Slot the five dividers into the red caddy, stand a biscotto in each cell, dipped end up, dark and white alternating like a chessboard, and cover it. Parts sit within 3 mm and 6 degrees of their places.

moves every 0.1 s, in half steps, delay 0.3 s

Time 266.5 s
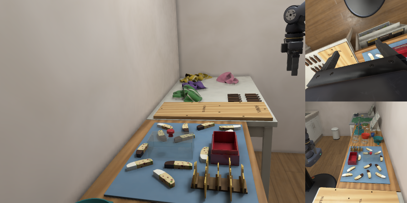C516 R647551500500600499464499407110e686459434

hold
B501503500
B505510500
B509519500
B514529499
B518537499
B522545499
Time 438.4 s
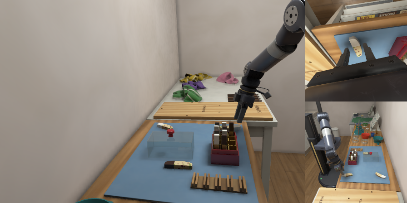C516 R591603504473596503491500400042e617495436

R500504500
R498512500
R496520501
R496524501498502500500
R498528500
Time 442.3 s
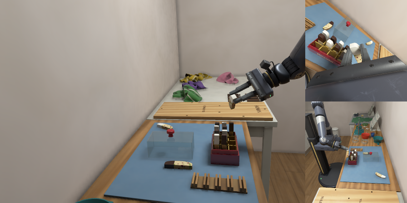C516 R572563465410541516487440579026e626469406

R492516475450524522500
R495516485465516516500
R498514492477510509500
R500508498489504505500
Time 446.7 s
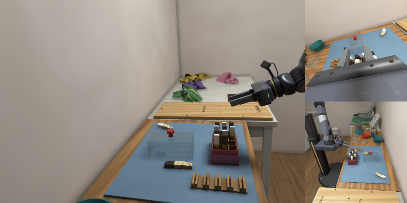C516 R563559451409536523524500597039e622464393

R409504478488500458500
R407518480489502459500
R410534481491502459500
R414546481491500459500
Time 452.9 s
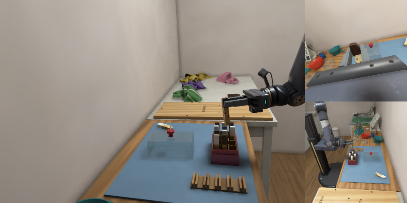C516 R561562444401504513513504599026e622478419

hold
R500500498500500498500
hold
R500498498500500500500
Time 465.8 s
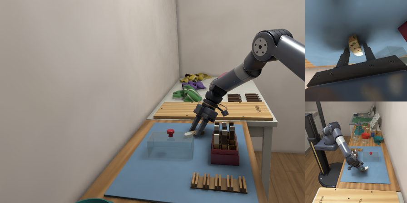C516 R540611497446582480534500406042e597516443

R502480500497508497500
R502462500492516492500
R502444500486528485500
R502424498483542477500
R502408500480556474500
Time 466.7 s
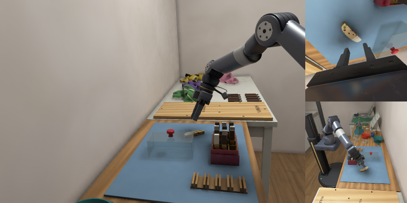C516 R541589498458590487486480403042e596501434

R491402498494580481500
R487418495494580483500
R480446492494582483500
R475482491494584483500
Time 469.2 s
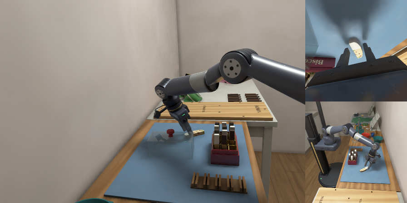C516 R534609495538591513466501594042e567527429

R500508500500498500500
R502504500
hold
hold
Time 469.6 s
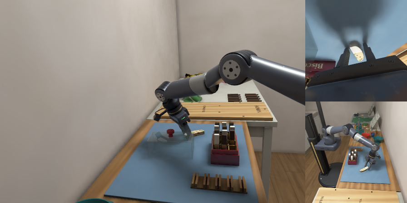C516 R534612494538591514466500594042e566528428

R502498498500500500482
hold
hold
hold
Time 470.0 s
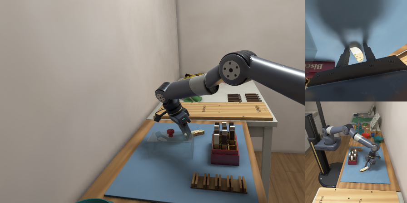C516 R534612494538591514466500594039e566529428

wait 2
R500492500
R500482500501502504500
R500466498501504512500
R501450494499506521500
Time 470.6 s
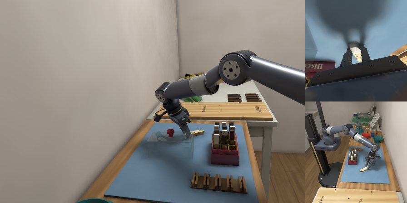C516 R534612494538591514466500594026e566529428

R501430487497508531500
R502414481497510540500
R507404470496514548500
R514404460497516552500
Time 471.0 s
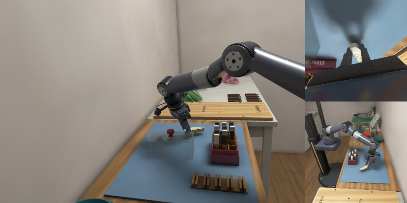C516 R533604494528595513469497595026e572514427

R520404450496516554500
R524410441496516554500
R529416436496516554500
R534422431495514552500
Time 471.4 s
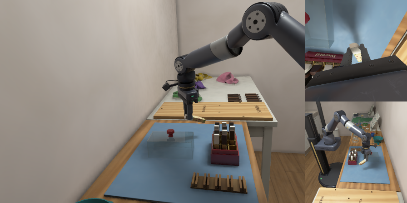C516 R535586488498599510480490597026e584493421

R538426424493516553500
R539434419493516553500
R543446417493516553500
R549456415493516553500
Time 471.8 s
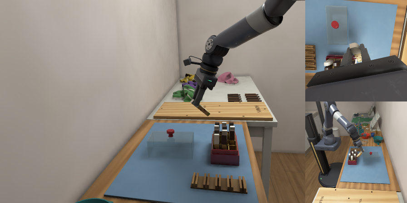C516 R541565473455589510499488599026e607469401

R550470413495514552500
R547488418496512548500
R543510429499512539500
R540528440500512529500
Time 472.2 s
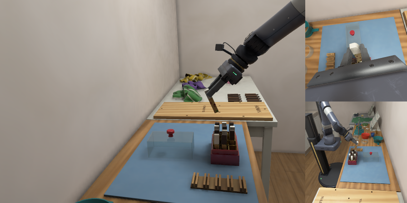C516 R552554455426565515515494599026e620461384

R533540454500508518500
R524544468500504510500
R512538481
R506528490
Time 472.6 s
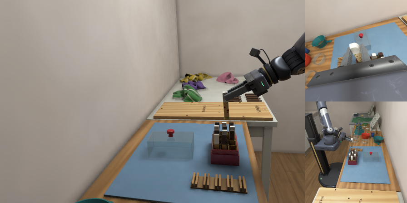C516 R560556441413545522525500597026e623460381

R501516496
hold
R500500500
hold
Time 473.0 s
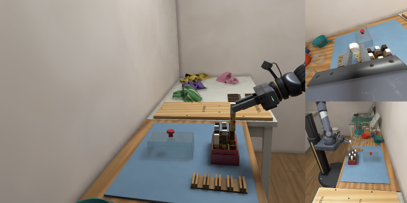C516 R564564436412541524527501596026e622462390

hold
hold
R502504502
R502518502502500502500
R502530502
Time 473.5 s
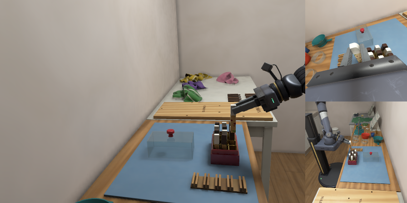C516 R564565436412541524526501596026e622463390

R500542500
R500548500
R500552500
R500552500
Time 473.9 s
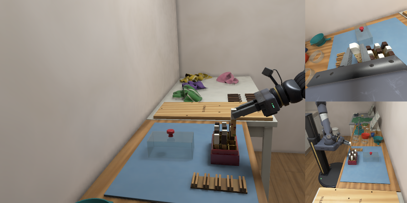C516 R564571436412540524526500596026e620466399

R500556500
R500554500
R500550500
R500540498
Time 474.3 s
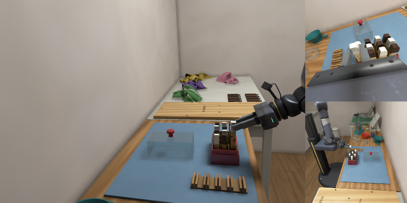C516 R564583436412540524526500596026e617475415

R500526498
R500512500
R502506500
hold
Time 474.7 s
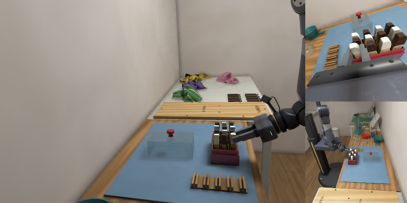C516 R564591436412540524526500596026e615484425

hold
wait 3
R498500500
hold
hold
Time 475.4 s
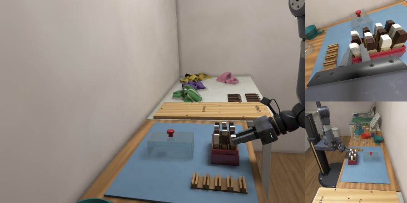C516 R564592436412540524527500596026e615484426

hold
R500500498500500500504
hold
hold
hold
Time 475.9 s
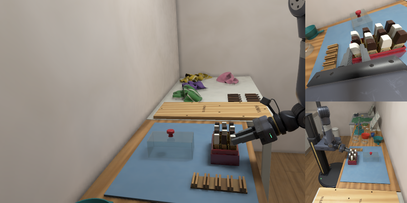C516 R564592436412540524527500596027e615484426

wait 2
R504496499
R510490498
R514478497502498500500
R515468495506494501500
R510454490516484500500
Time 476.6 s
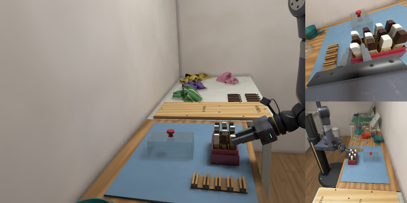C516 R564592436412540524526500596030e616484426

R501442485527474500500
R488436482538462497500
R475432481548450495507
R467436483552444494500
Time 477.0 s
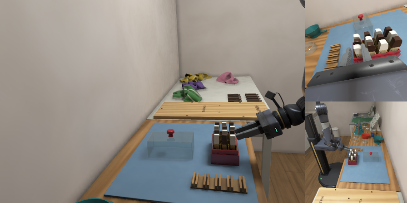C516 R567584435410538520518491598030e621476417

R464446484552442494508
R458456487552438492500
R455464492552438492504
R454474498551438491500
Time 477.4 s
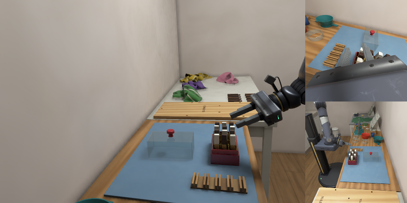C516 R561570431408538499481457588041e620467402

R453484502551436491500
R451496509549436489500
R450504515548438487500
R446512524548436487500
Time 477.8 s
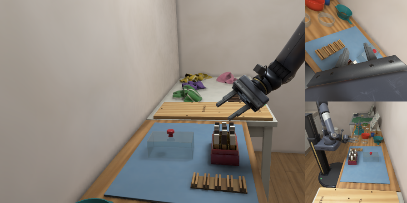C516 R551563430418550474444432547046e615466398

R444520533548436485500
R442528542547438483500
R441532548547440483500
R439538555547440483500
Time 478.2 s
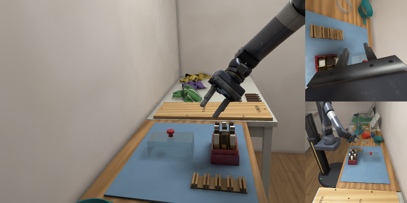C516 R541564433437567461429430496046e608468400

R438544561549440481500
R438548563549442479500
R445546557546448477500
R456540549540456479500
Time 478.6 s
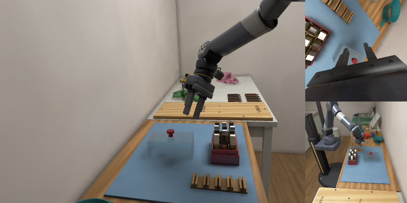C516 R526573445469589467439455435046e589480408

R464532541534462480500
R478522528524472486500
R487512517514482491500
R496504509507492496500
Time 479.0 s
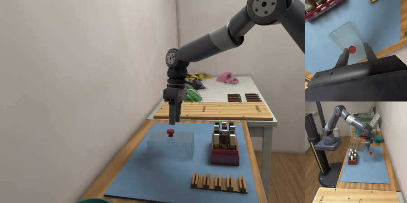C516 R515582457493599491466489407046e575491410

hold
R504498499
hold
hold
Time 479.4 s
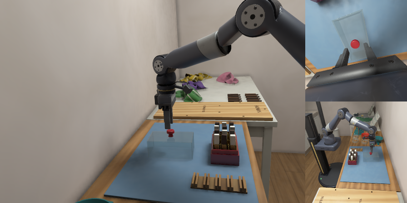C516 R512585460500600500477500403046e572494410

hold
hold
R503498497
hold
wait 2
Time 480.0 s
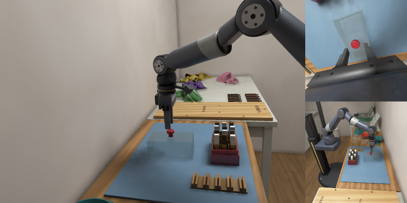C516 R512585460500600500476499403046e572494410

R502504502
R504512501502500500500
R504520501
R504524499
R502528502
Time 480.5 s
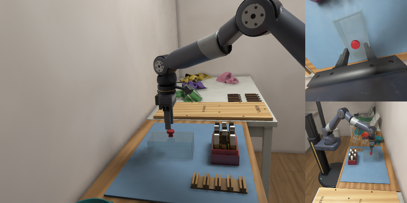C516 R512586460500600500476500403046e572494410

R502526502
R502520500
R502512500
R502504498
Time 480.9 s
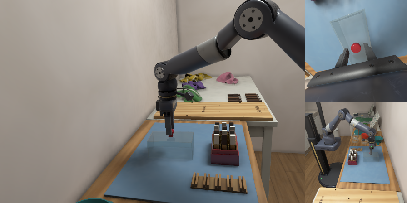C516 R513592461500600500476500403046e571496412

hold
R502498500
R502498500500500500480
hold
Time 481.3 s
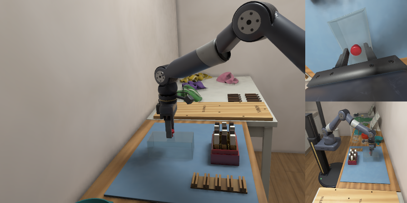C516 R513594460500600500476500403046e570497412

hold
hold
hold
hold
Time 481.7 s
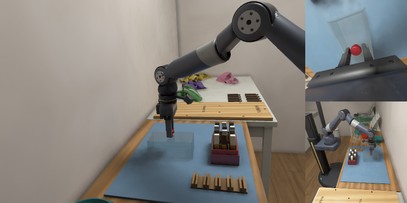C516 R513594461500600500476500403029e570497412

R502494500
R502486500500502500500
R504470499500510500500
R506454499500518500500
R510436498500530500500
R516418496500540500500
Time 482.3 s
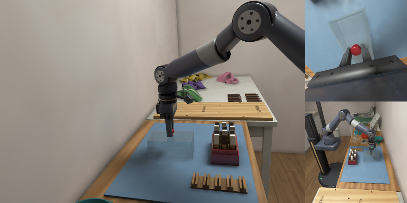C516 R513593461500600500475500403029e571496411

R526412496500550500500
R538412494500558500500
R553416490500560502500
R564426485500558500500
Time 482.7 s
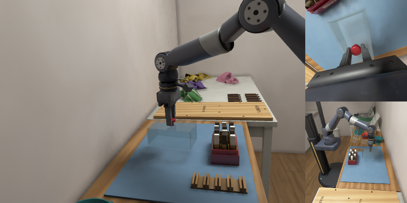C516 R514580460500600500455500411029e574491409

R578438484500562500500
R584456483500562500500
R590474482500560500500
R595488483500558500500
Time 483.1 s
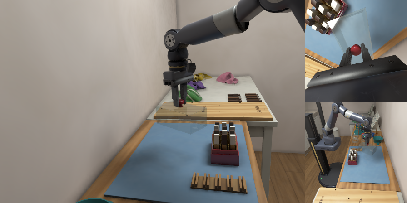C516 R527561458500600500418500443029e588476401

R593506483498560500500
R584524481498558500500
R570534484500552500500
R553532488500540500500
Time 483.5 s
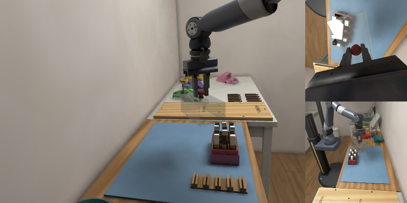C516 R547557454500600500401500486029e601468394

R533528493500528500500
R517520494500518500500
R507510496500510498500
hold
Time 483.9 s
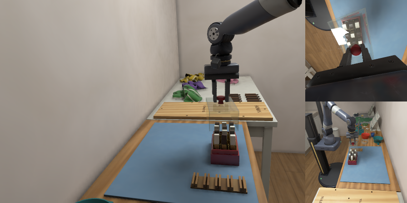C516 R560563451500600500402500519029e606466392

hold
hold
R500502502
R501510506500498502500
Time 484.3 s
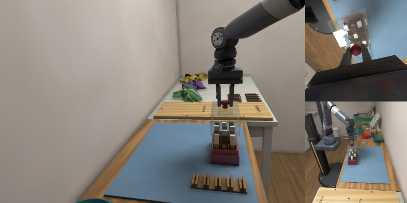C516 R562566451501600500404501528029e606466392

R501522506
R501532504
R500540502
R500542500
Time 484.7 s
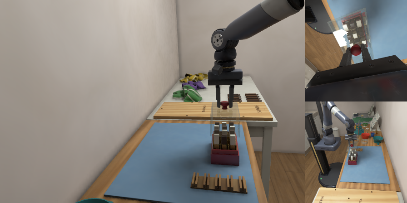C516 R562568452500600500404500527029e606466393

R500536498
R500526498
R502520500
R502516500
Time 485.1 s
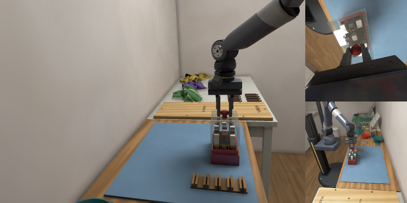C516 R562577452500600500404500527029e603468397

R502510500
R500506500
hold
hold
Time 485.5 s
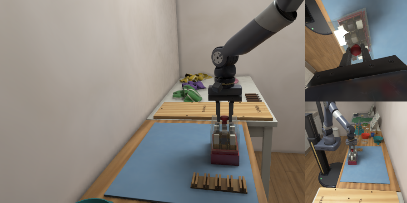C516 R562582452500600500404500527029e602470399

R500510498
R500516498
R502520498
R502522498
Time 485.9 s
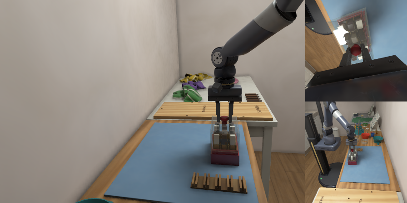C516 R562582452500600500404500528029e601470399

R502524498
R502524498
hold
hold
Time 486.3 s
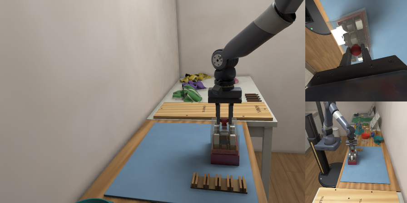C516 R562584452500600500404499527029e601470400

R502508500
R502502500498500500517
hold
hold
R500498500
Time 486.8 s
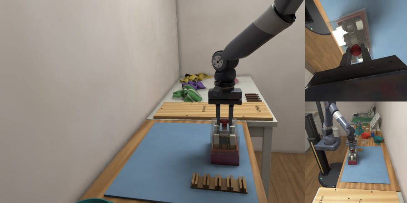C516 R562585452499600500404499527033e600471400

R500496500
R502486500
R502474500
R504458499
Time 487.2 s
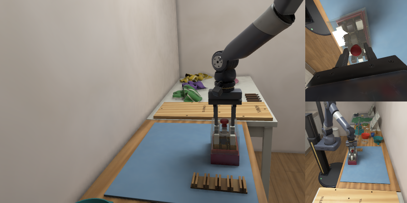C516 R562585452499600499404500527046e600471401

R509444496
R521434493
R533432491
R542434488
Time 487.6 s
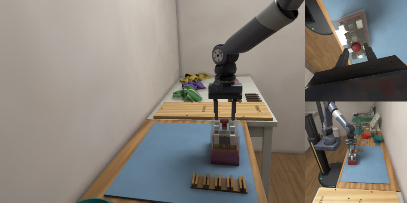C516 R563576452499600500404499527046e604468396

R544436486500500498500
R536450488
R525466492
R512484497
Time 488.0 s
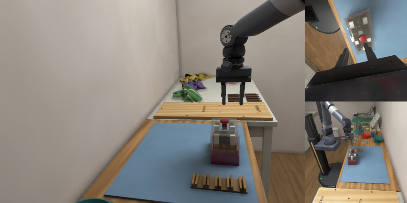C516 R571562449499600500404499527046e612463387

R504496499
hold
hold
hold
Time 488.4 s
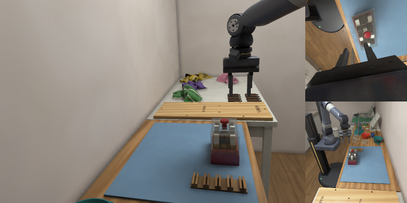C516 R574557448500600499404500527046e615462384

hold
R498500500
hold
hold
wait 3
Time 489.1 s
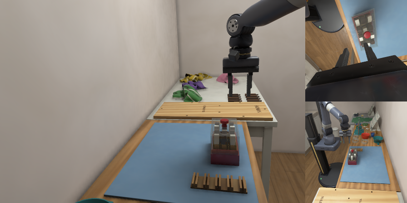C516 R574557448500600499404500527046e615462384

hold
hold
hold
hold
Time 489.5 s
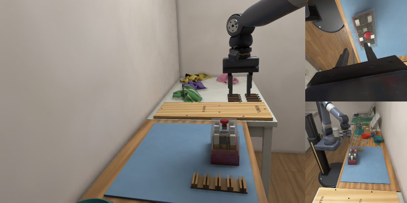C516 R574557448500600499404500527046e615462384

hold
hold
hold
hold
